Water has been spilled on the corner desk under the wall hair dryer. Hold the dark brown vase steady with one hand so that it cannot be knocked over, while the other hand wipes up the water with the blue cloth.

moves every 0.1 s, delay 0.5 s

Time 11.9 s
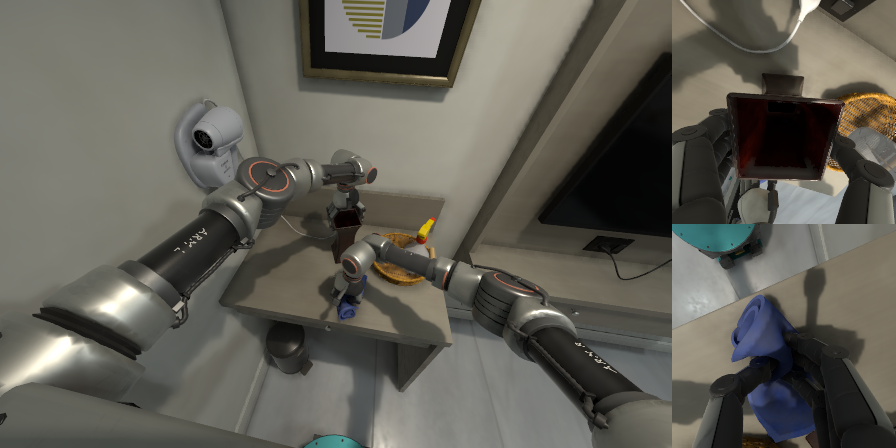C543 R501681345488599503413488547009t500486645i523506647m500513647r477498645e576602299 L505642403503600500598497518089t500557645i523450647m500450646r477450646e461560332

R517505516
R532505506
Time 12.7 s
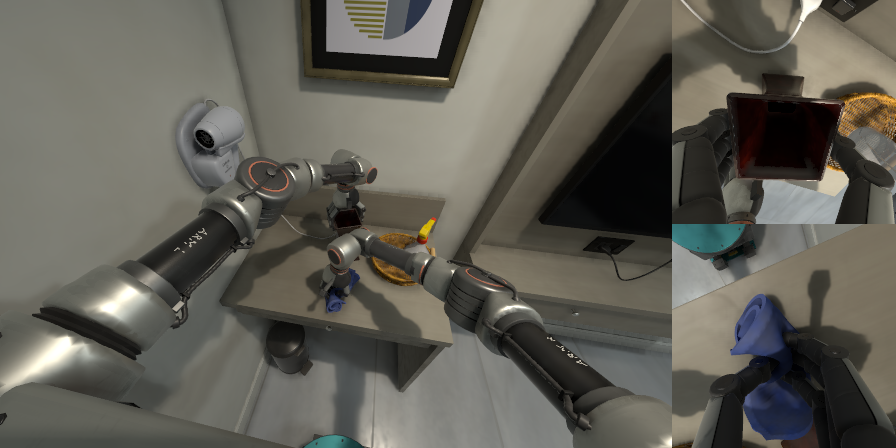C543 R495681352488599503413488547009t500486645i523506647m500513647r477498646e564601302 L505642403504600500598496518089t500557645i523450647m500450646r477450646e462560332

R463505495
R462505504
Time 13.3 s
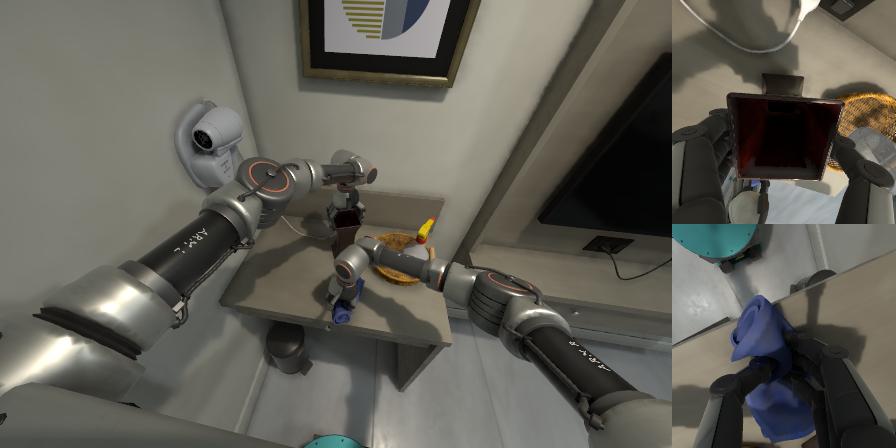C543 R496681342488599503413488547009t500486645i523506646m500512647r477497645e574602300 L505642403503600500598497518089t500557645i523450647m500450646r477450646e461561332

R535506506
R540506496
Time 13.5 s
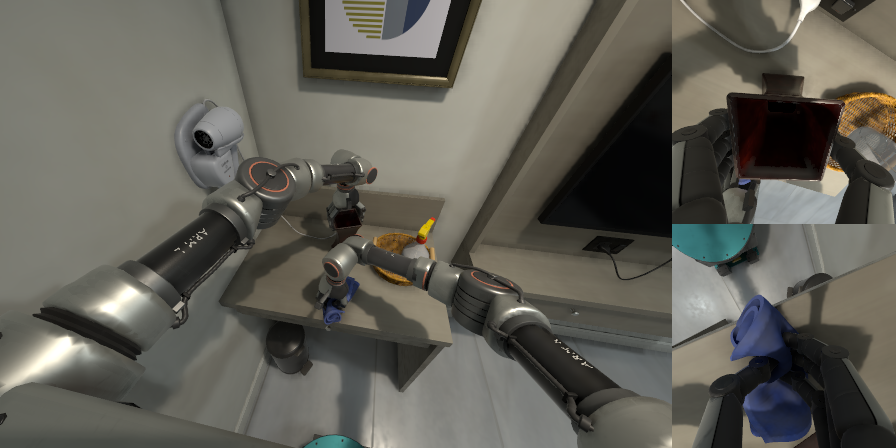C543 R489681344488599502413489547009t500486645i523506646m500512647r477497645e567602301 L505642403503600500598497518089t500557645i523450647m500450646r477450646e461561332

R538505486
R533503481
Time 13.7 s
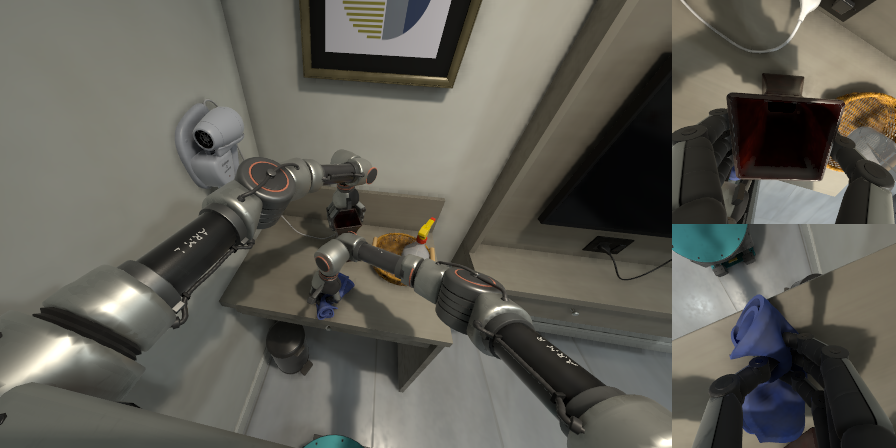C543 R485681348488599502412489547009t500486645i523506646m500512647r477497645e559601302 L505642403503600500598497518089t500557645i523450647m500450646r477450646e462561332

R523491485500500498500
R515475494
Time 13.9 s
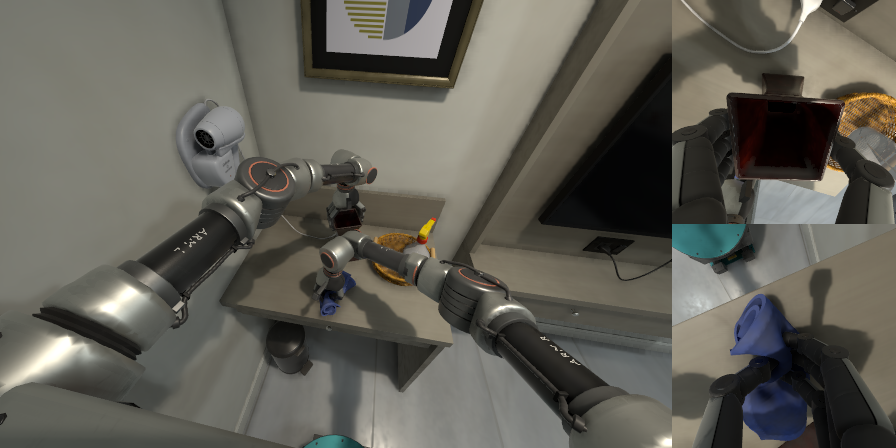C543 R490681350488599502412488547009t500486645i523506647m500513647r477498645e561601302 L505642403504600500598496518089t500557645i523450647m500450646r477450646e462561332

R512460505501500497500
R512451512502500496500
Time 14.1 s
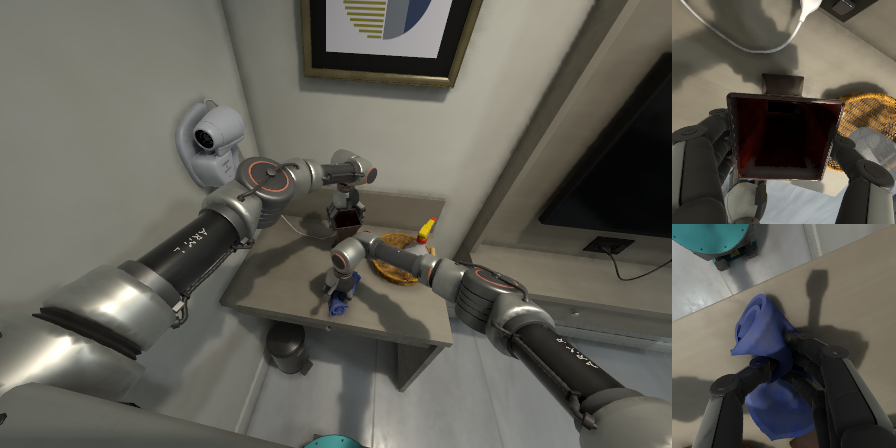C543 R498681348487599503413488547009t500486645i523506647m500513647r477498646e568601301 L505642403503600500598497518089t500557645i523450646m500450646r477450646e461560332

R515450517502500496500
R518454521503500496500
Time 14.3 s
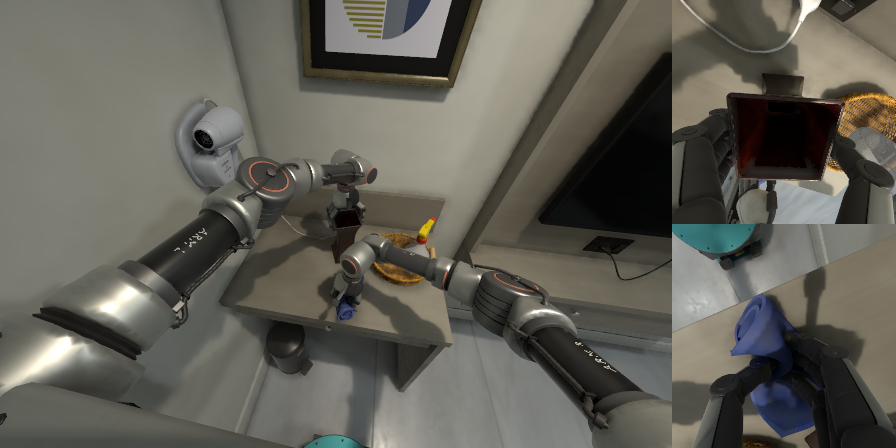C543 R504681344488599503413488547009t500486645i523506647m500513647r477498646e577602299 L505642403503600500598497518089t500557645i523450647m500450646r477450646e461560332

R523461528503500495500
R528470533503501494500
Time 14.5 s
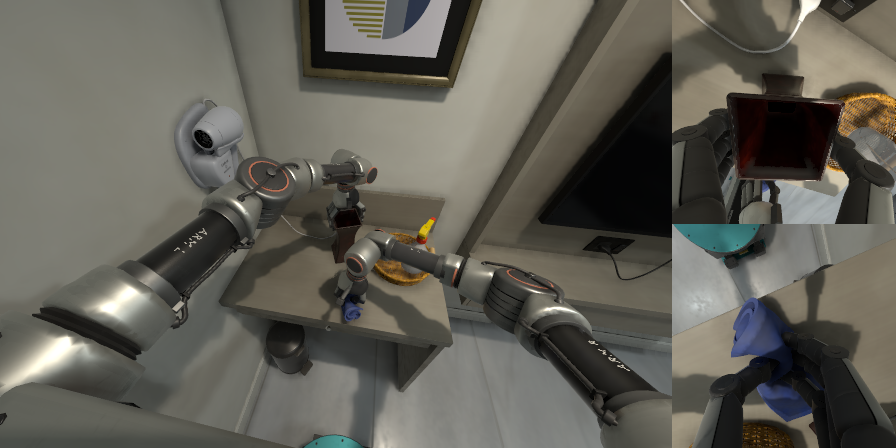C543 R507674344489599504412489547009t500486645i523506647m500513647r477498646e582599299 L505642403503600500598497518089t500557645i523450647m500450646r477450646e461560332

R532480537504501494500
R534488539505500494500
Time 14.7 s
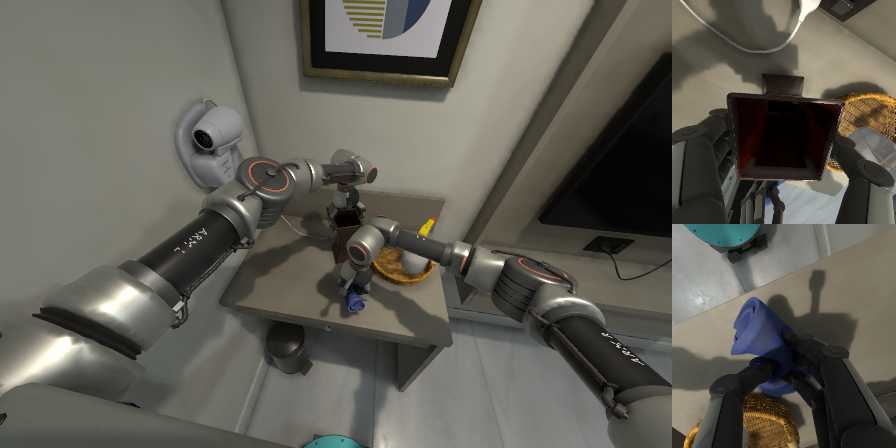C543 R510663347492600506412490547009t500486645i523506647m500513647r477498646e585594302 L505642403503600500598497518089t500557645i523450647m500450646r477450646e461560332

R534495539505500494500
R533501538504500494500
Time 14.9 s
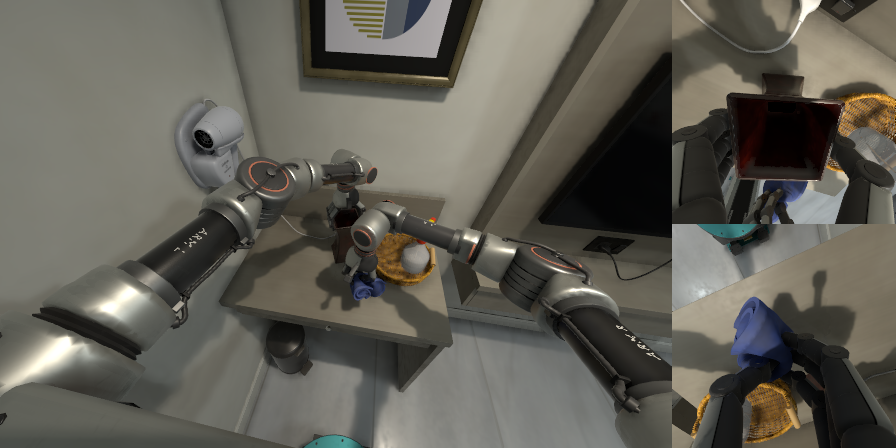C543 R514653352495599509412492546009t500486645i523506647m500513647r477498646e587588303 L505642403503600500598497518089t500557645i523450647m500450646r477450646e461560332

R531505537504500495500
R528509533504501496500
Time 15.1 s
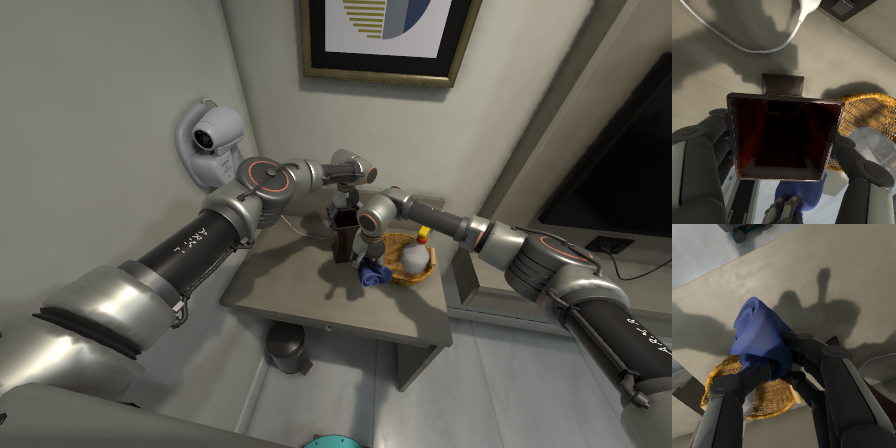C543 R521647360500599511412494547009t500486645i523506646m500513647r477498646e588582305 L505642403503600500598497518089t500557645i523450647m500450646r477450646e461560332

R523509526503500496500
R516506518503500497500
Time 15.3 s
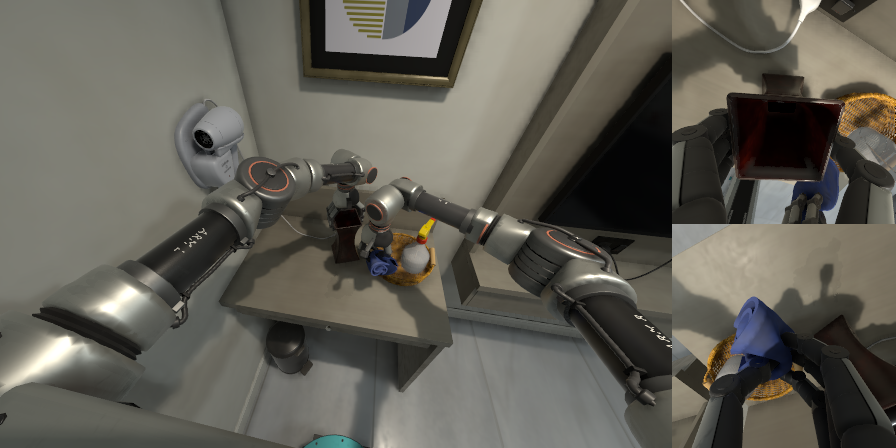C543 R529645368504599514412497547009t500486645i523506646m500513647r477498646e589579306 L505642403503600500598497518089t500557645i523450647m500450646r477450646e461560332

R507503509
hold
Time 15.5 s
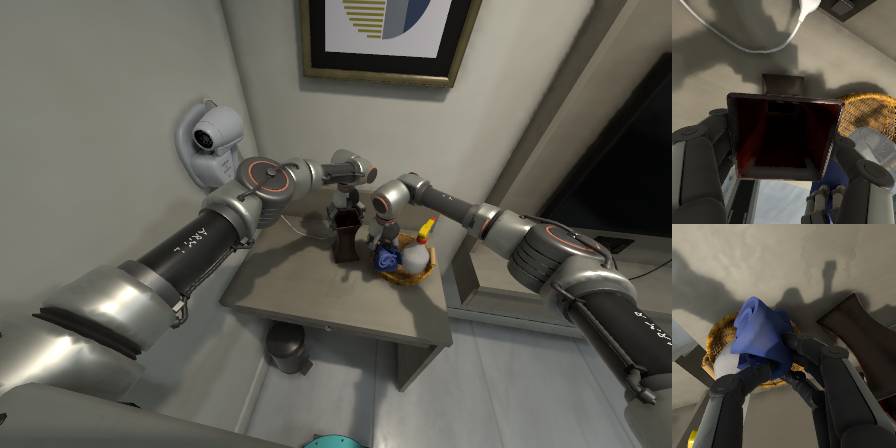C543 R536646377508598517412499547009t500486645i523505646m500513647r477498646e588578306 L505642403503600500598497518089t500557645i523450647m500450646r477450646e461560332

hold
hold
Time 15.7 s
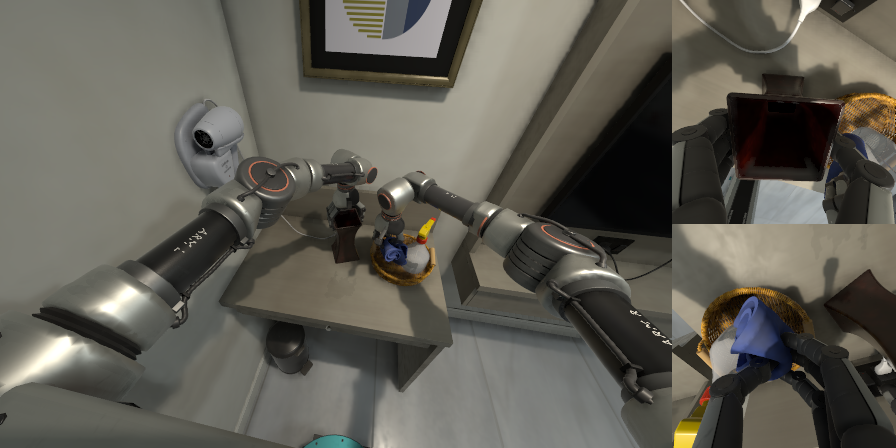C543 R542648383510598519412500547009t500486645i523505646m500513647r477498646e586577307 L505642403503600500598497518089t500557645i523450647m500450646r477450646e461560332

hold
hold
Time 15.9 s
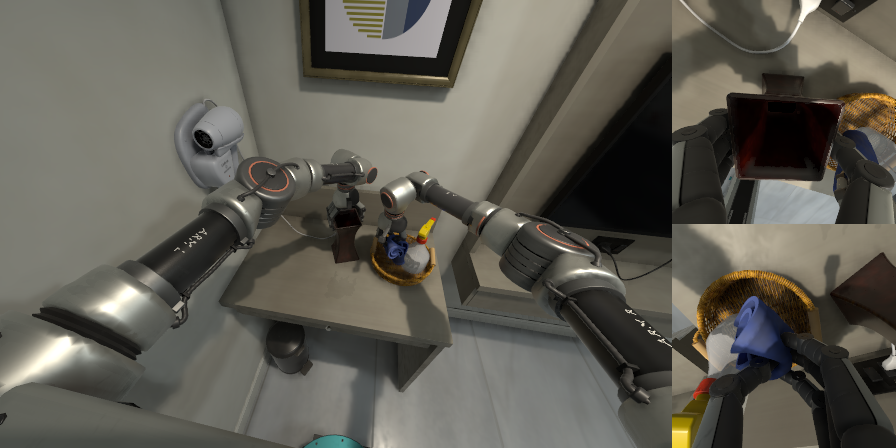C543 R545649387512597520412501547009t500486645i523505646m500513647r477498646e584577307 L505642403503600500598497518089t500557645i523450647m500450646r477450646e461560332

hold
hold
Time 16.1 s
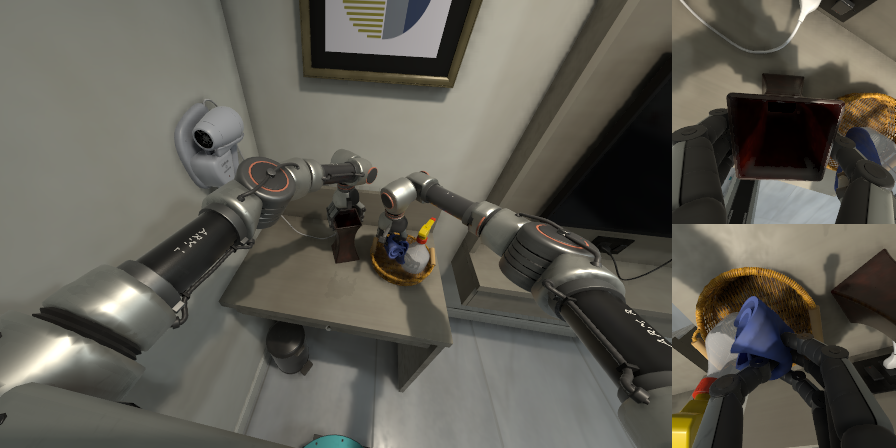C543 R545649387512597521412501547009t500486645i523505646m500513647r477498646e584578307 L505642403503600500598497518089t500557645i523450647m500450646r477450646e461560332

hold
hold
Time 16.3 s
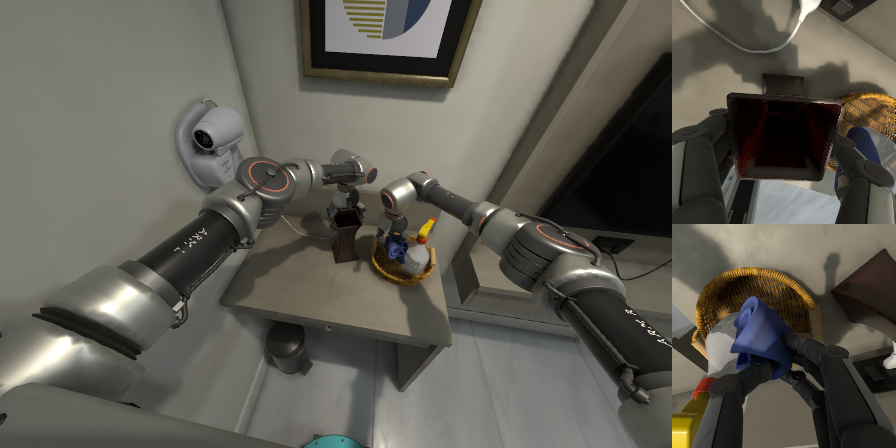C543 R545649387512597521412501547009t500486645i523505646m500513647r477498646e584578307 L505642403503600500598497518089t500557645i523450647m500450646r477450646e461560332

hold
hold
